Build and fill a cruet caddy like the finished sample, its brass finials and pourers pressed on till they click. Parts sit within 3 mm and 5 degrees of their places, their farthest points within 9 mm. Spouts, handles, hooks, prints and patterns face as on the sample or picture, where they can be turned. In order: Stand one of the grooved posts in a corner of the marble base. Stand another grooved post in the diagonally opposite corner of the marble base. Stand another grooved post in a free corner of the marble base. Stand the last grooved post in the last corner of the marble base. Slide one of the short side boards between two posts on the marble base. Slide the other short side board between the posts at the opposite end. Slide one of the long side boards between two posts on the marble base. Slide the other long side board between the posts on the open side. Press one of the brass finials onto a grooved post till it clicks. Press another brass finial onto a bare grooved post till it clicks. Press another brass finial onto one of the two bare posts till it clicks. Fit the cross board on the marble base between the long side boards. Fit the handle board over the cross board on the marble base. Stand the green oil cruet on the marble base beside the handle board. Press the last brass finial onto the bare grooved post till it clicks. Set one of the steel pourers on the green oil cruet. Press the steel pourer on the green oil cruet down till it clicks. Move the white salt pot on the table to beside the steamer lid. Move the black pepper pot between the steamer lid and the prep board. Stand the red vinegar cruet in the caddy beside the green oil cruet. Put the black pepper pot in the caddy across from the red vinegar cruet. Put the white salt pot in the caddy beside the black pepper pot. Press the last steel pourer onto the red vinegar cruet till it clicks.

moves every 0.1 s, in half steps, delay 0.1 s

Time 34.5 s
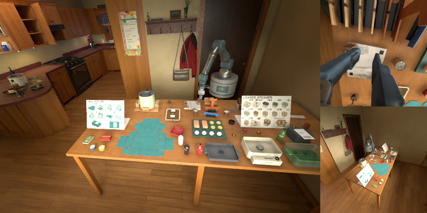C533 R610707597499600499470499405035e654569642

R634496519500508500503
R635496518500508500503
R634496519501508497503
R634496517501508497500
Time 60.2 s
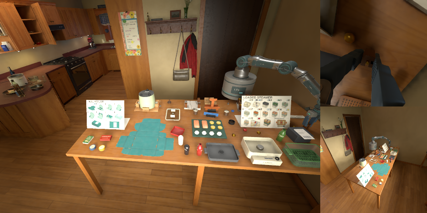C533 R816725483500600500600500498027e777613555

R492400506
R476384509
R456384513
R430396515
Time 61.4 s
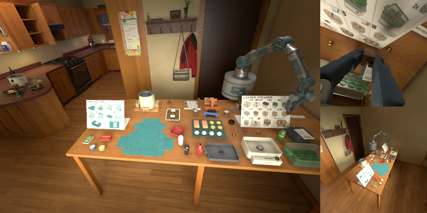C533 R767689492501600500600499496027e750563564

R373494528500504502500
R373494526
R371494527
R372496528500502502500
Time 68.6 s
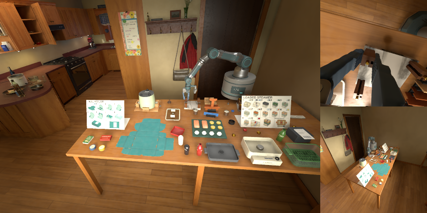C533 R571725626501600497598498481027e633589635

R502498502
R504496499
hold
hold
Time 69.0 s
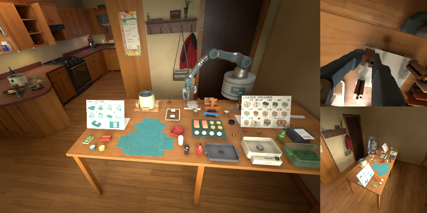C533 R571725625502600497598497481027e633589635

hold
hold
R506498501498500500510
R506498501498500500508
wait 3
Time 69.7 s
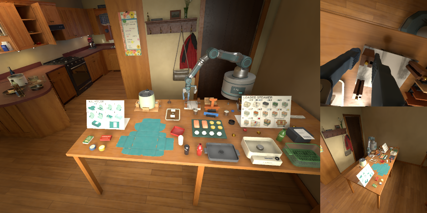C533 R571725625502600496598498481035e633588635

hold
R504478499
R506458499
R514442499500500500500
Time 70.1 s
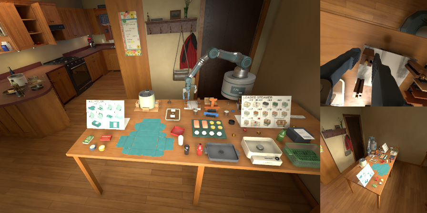C533 R571722625502600496598497481035e633587635

R527440501
R551452500500504500500
R571472500500514500496
R572486501502534498500
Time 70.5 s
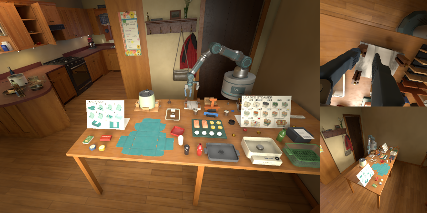C533 R579712625502600496598498478035e638576635

R560492502501552498493
R557494500503560497500
R564494502503562497497
R574492500502562499500
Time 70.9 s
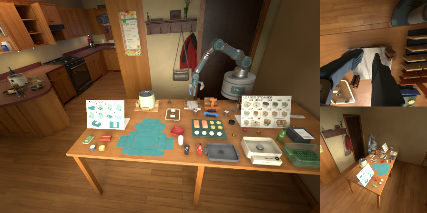C533 R593711625502600498580497440025e644566634

R586492500502562499497
R593492499501562499500
R594494500501562498497
R590494501503560499500
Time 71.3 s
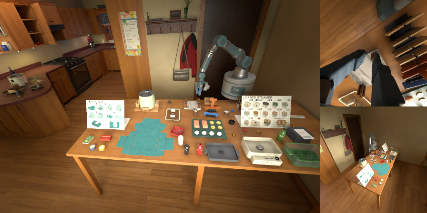C533 R612710625501600498545498411019e649558633

R582496501502560501497
R575498500500562500500
R568498501500560500500
R566502501502550498500
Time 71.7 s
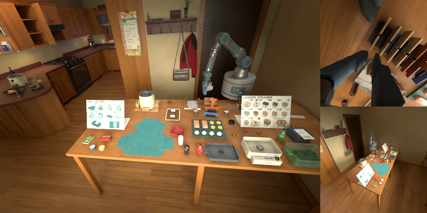C533 R627710625500600499502499400016e653554631

R568506500502536500500
R556522501500518500500
R538536501500506500497
R518538501
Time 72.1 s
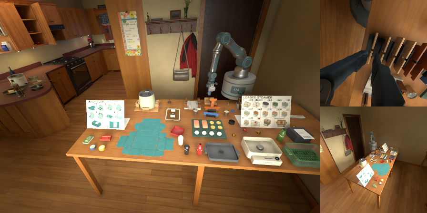C533 R638714625500600500486500401016e652556628

R506528501
R504512501
hold
hold
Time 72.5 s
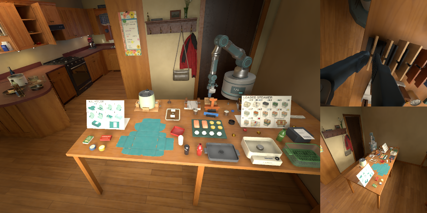C533 R639718625500600500486500401013e649559628

hold
hold
R500514500
R500528500500498500500
R502538500
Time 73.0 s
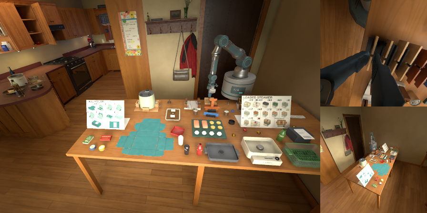C533 R639720625500600500486500401013e647562627

R502538502
R503530504
R503518506
hold
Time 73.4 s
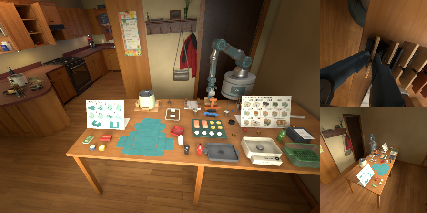C533 R639728625500600500487500401013e643568627

R502500502
R502498502
R502498502500500500487
hold
hold
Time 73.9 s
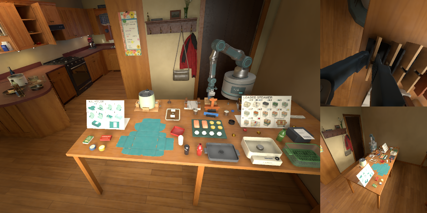C533 R639729626500600500487500401013e643569627

hold
hold
hold
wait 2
R502478500
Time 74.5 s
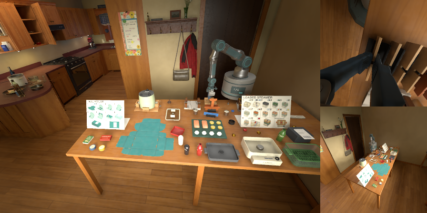C533 R639728626500600500487500401005e643569627

R500456500
R494430497
R487416492500498500500
R473424483500490500500
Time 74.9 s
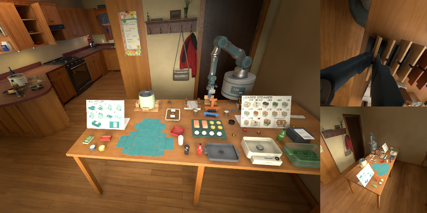C533 R637716625500600500487500401005e651557628

R467444478500476500500
R465464478500458500500
R469478480500446500500
R467484479500440500500
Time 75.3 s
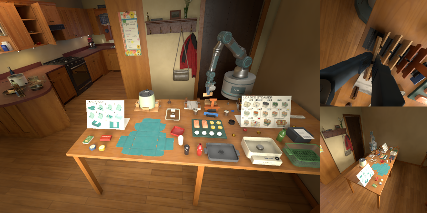C533 R631708621500600500509500400005e656552627

R463486477498438500500
R456488472498436500500
R451490471499436502500
R449490468499438502500
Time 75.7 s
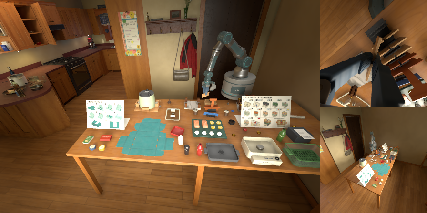C533 R620705614501600500557499418005e656553625

R449490468499438502500
R454490471500436500500
R460492474500436500500
R465494478500438500500
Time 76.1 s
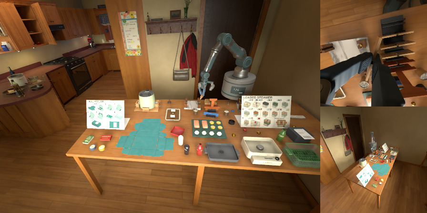C533 R611704609501600500585499447005e654555623

R469496481499444503500
R466504480499462503500
R466514479501480502500
R478520485
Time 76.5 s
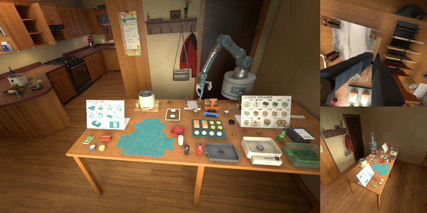C533 R603705603501600500598499479005e651560620

R493522495
R502512502
hold
hold
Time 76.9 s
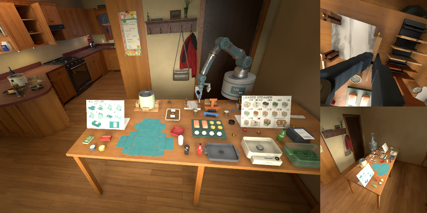C533 R602709603500600500598500480005e649563619

R502496500
hold
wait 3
R502498502500500498500
R502502502
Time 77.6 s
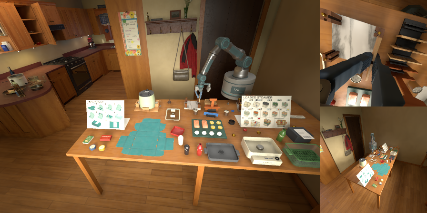C533 R602709603500600500598500480005e649563619

R502506502502498498500
R504508501
R504508501
R504508501
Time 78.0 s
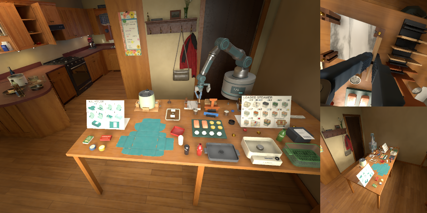C533 R602711603502600501598498481005e648565618

R502508502
R502508500
R502508500
R502504502
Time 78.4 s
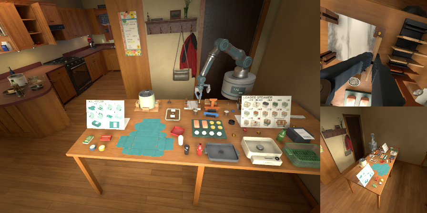C533 R602713603502600501598498481005e647567618

R502500502
hold
hold
R502510502
